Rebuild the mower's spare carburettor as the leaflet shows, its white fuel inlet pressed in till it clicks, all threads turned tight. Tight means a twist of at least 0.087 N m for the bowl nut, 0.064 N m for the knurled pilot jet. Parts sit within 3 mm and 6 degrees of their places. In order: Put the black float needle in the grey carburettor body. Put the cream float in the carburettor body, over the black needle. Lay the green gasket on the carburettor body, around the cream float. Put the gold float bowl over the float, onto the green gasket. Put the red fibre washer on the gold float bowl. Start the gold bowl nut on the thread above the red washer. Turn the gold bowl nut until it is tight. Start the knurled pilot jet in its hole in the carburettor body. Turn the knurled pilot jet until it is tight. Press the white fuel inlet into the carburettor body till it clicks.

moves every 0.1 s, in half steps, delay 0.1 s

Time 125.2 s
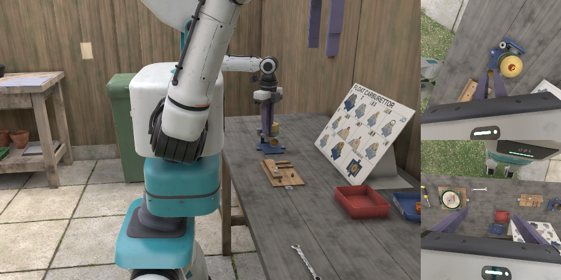C521 R559527456500600500499500600128e507489410 L553624598500600500583500555014e480556616

L500500502500602502500
L500500502500602502500
L500500502500602500500
L500500502500602500500
L502500502500604500500
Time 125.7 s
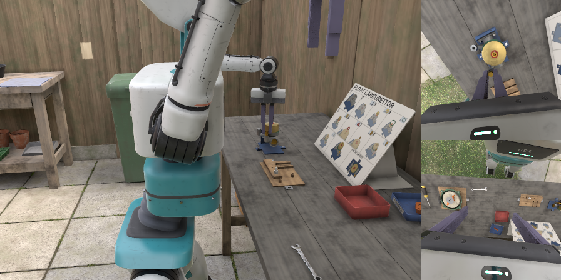C521 R559527456500600500499500600128e507489410 L553624598500600500592500461014e480556616

L502500502500604500500
L502500502500602500500
L502500502500602500500
L502500502500596500500
L500500500500560500500
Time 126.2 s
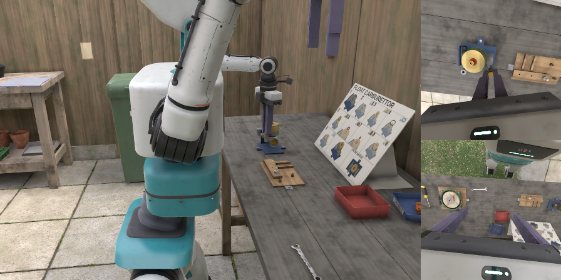C521 R559527456500600500499500600128e507489410 L553624598500600500520500402014e480556616

L500500500500522500500
hold
hold
L500500502500500500510
L500500502500500500507
hold
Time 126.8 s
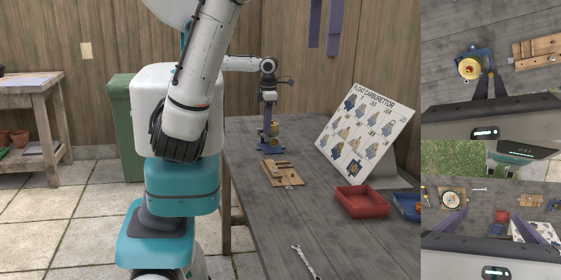C521 R559527456500600500499500600128e507489410 L553624598500600500502500400014e480556616

hold
hold
hold
L500498498500500500507
L500482498
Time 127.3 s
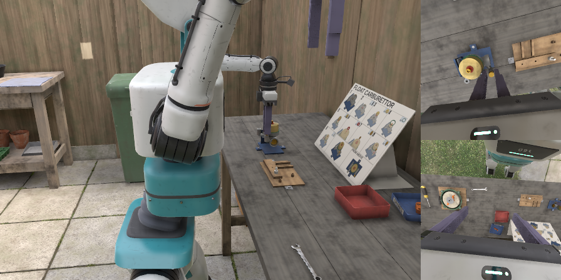C521 R559527456500600500499500600128e507489410 L553624599500600500502500400021e480556616

L500464496500496500500
L500456488500486500500
L501460470500474500500
L501484440500462500500
L501512416500454502500
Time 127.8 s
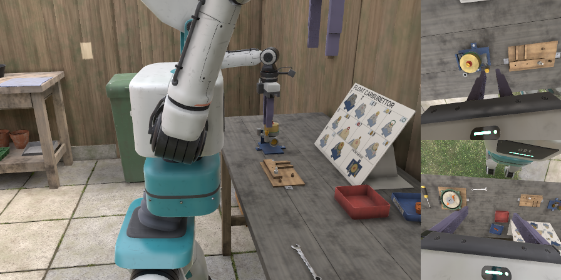C521 R559527456500600500499500600128e507489410 L553615591500600500521500402028e483559616

L502522406500448502500e554552497
L502524404500444500500e558550489
L502524404500442500500e564556483
L500526402498442500500e566556477
L502524404500446500500e570542473
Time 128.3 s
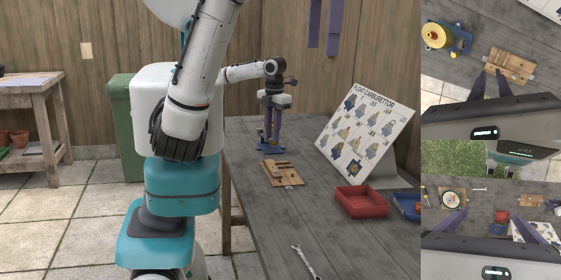C521 R559527456500600500499500600128e507489410 L553622564500600501567500426028e500575613

L502524406500452500500e571526471
L501526416500462500500e560516475
L499530434498472500500e546512475
L501532462498484500500e522510486
L500528484498494500500
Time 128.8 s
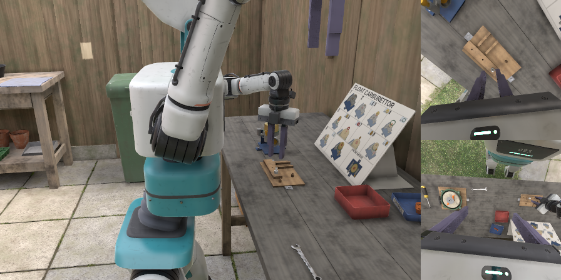C521 R559527456500600500499500600128e507489410 L554630545500600501587501450028e515580606

L500516496
hold
L500500502
hold
L500502500
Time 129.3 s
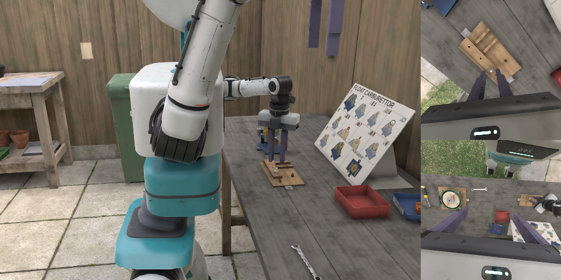C521 R559527456500600500499500600128e507489410 L554632544500600500587500451028e515581606

L500516500
L500530500
L500536500
L500536500
L500528500
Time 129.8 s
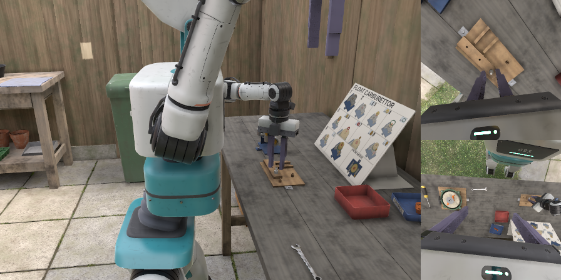C521 R559527456500600500499500600128e507489410 L554639544500600500587500451028e513583606

L500518500500500500472
L500510500
hold
hold
hold
hold
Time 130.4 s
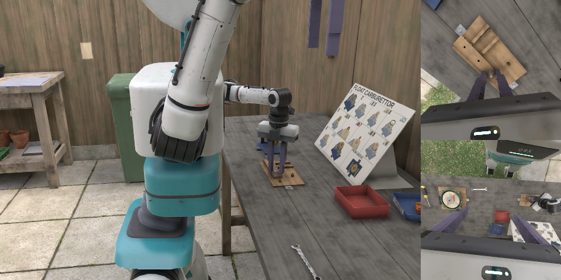C521 R559527456500600500499500600128e507489410 L554642544500600500587500451028e513584606

hold
hold
L500498500
L500488500
L500474502500498500500
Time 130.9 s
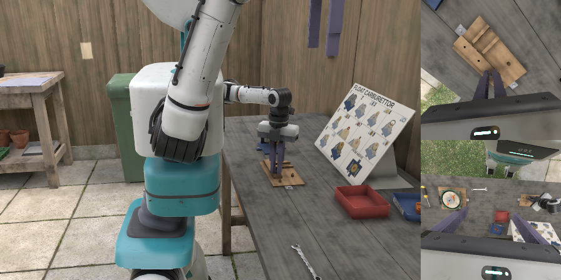C521 R559527456500600500499500600128e507489410 L554642544500600500587500451012e513584606

L500460506500496500500
L500452516500492500500
L497448542500482500500
L495448568500474500500
L493454584500468500500
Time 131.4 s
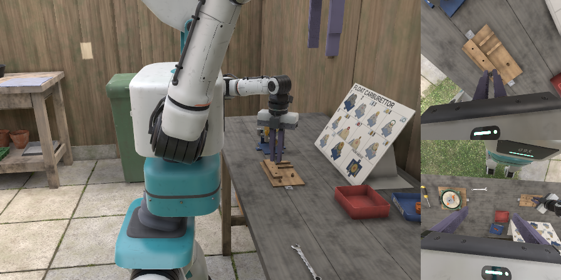C521 R559527456500600500499500600128e507489410 L553629551500600500592500460012e507576610

L492460592502462502500
L492464594502458502500
L492464596500456500500
L492464596500456500500
L492466596502454500500
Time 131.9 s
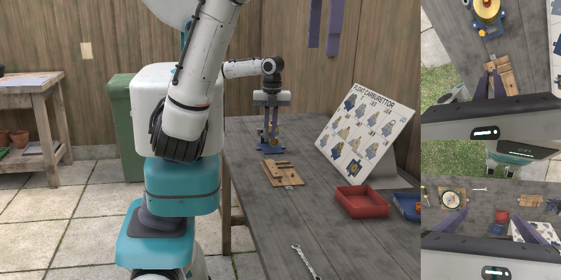C521 R559527456500600500499500600128e507489410 L551618577500600500600500498012e487562616

L492470596502454500500
L492474596502454500500
L492480598502458500500
L492488600502462500500
L492502596502466500500
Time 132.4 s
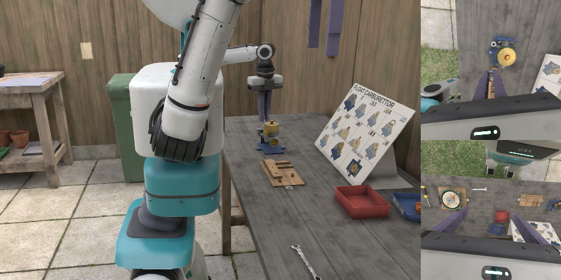C521 R559527456500600500499500600128e507489410 L549611604499600500592501540012e475554616

L495516582502472500500
L497532550502480500500e490502500
L498542518502488500500
L500536502502494498500
L500524500
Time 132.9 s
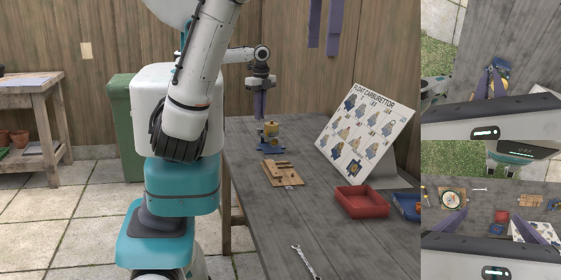C521 R559527456500600500499500600128e507489410 L548618619499600500581500558012e473554616

L500510500500500500500
hold
hold
hold
L500504498
L500510498
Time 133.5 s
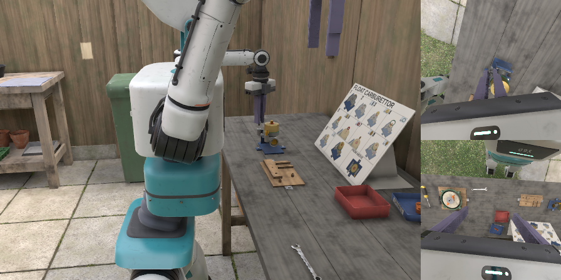C521 R559527456500600500499500600128e507489410 L548620619500600501581500558012e473553616

L500514498
L500514500
L500514500
L500512500
L500512500
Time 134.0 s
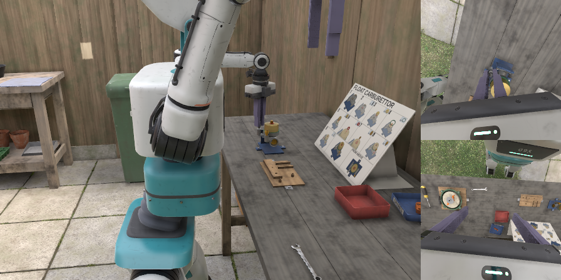C521 R559527456500600500499500600128e507489410 L548624618500600501581500558012e473553616

L500512500
hold
hold
hold
L500506500
L500514500
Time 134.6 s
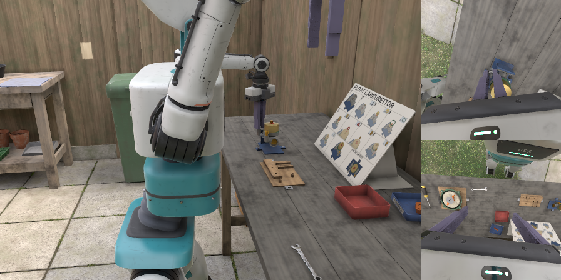C521 R559527456500600500499500600128e507489410 L548626618500600501581500558012e473553616

L500522500
L500528500
hold
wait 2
L500520500
L500512500
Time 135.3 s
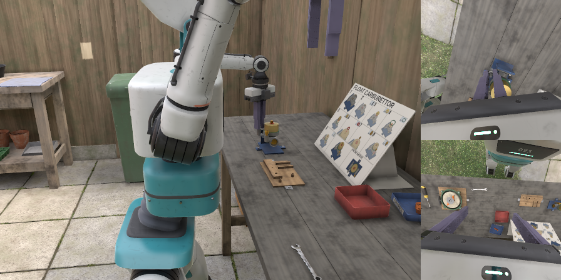C521 R559527455500600500499500600128e507489410 L548626618500600501581499559012e473553616

L500504500
L500498500
L500496500
hold
hold
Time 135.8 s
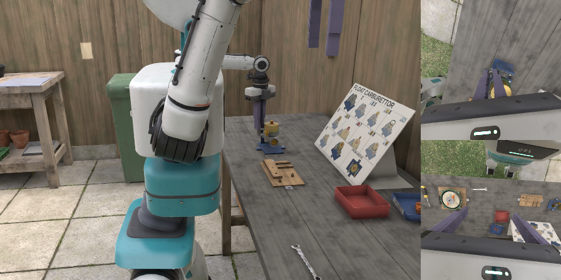C521 R559527456500600500499500600128e507489410 L548626618500600500581500558012e473554616

L500496500500500500512
hold
hold
hold
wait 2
L500490498
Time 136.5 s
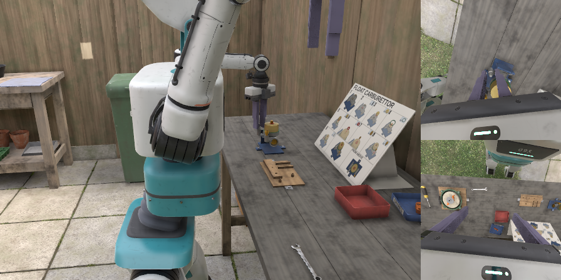C521 R559527456500600500499500600128e507489410 L548625618500600500581500558024e473553616

L500470498
L494448508500500500540
L484432522500500500540
L469428539500500500540
L455432557500500500540
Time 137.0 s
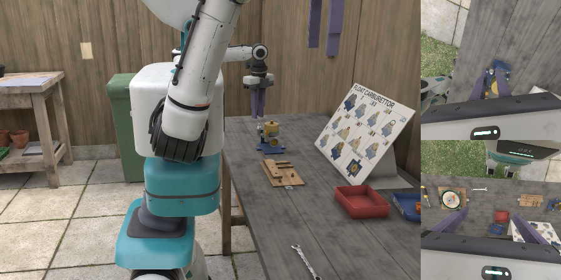C521 R559527456500600500499500600128e507489410 L544611623500600501581500558035e470551615

L449444563500500500535
L451456561
L461478547
L480506526
L492518510
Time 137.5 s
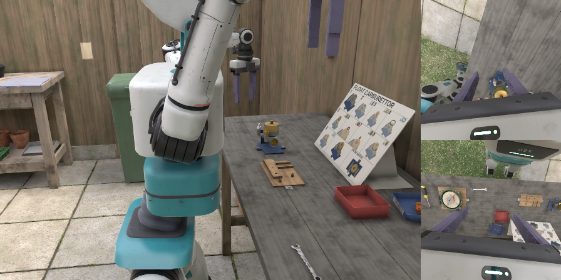C521 R559527456500600500499500600128e507489410 L533602637500600500581500558070e463547613

hold
hold
hold
hold
hold
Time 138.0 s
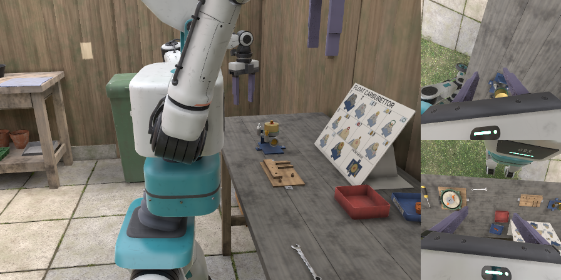C521 R559527456500600500499500600128e507489410 L533603637500600500581500558070e462547613

hold
hold
hold
hold
hold
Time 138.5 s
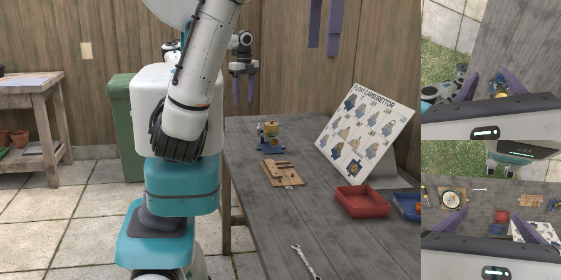C521 R559527456500600500499500600128e507489410 L533603637500600501581500558070e462547613

done
